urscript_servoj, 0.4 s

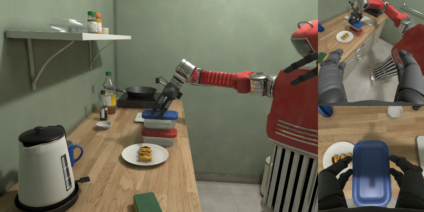R joints 75 83 -57 120 -116 98 -13, 464 -512 164, 36 -37 -86, -73 -69 -1, 88, tips 18 -52 146, 18 51 147, -18 55 146, -18 -54 146. L joints 88 27 -31 90 -58 103 -108, 430 70 420, -25 -76 -60, -97 22 12, 126, tips 18 74 147, 18 -74 147, -18 -74 147, -18 74 147. Torso joints 437. Camera 1186 282 494, -65 -71 -27, -74 67 4
servoj([1.3026, 1.4427, -0.9964, 2.0860, -2.0184, 1.7117, -0.2198]) # right
rq_move(78) # right
set_thumb([0.018, -0.052, 0.146]) # right
set_index([0.018, 0.051, 0.147]) # right
set_middle([-0.018, 0.055, 0.146]) # right
set_ring([-0.018, -0.054, 0.146]) # right
servoj([1.5425, 0.4666, -0.5461, 1.5648, -1.0132, 1.7948, -1.8846]) # left
rq_move(0) # left
set_thumb([0.018, 0.074, 0.147]) # left
set_index([0.018, -0.074, 0.147]) # left
set_middle([-0.018, -0.074, 0.147]) # left
set_ring([-0.018, 0.074, 0.147]) # left
set_torso([0.437])

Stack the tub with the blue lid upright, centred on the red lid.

servoj([1.3000, 1.4483, -0.9973, 2.0874, -2.0160, 1.7072, -0.2206]) # right
rq_move(77) # right
set_index([0.018, 0.052, 0.147]) # right
set_middle([-0.018, 0.038, 0.146]) # right
set_ring([-0.018, -0.039, 0.146]) # right
servoj([1.5427, 0.4669, -0.5461, 1.5657, -1.0135, 1.7945, -1.8841]) # left
